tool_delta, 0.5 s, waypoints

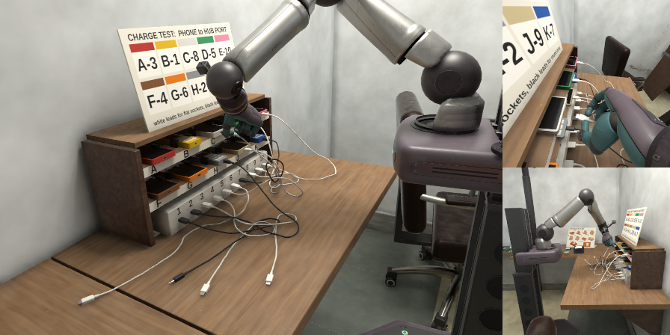R -59 286 950, -34 87 36, 72 -1 69, 2, tips 18 34 106, 19 57 108, 7 45 63, -10 43 56, -22 42 51. Base. Camera 479, -2 37 93, 100 5 0

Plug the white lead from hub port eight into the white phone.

R514497508501501500498t501504498i501496497m500500500r500500500l500500500 B500500500
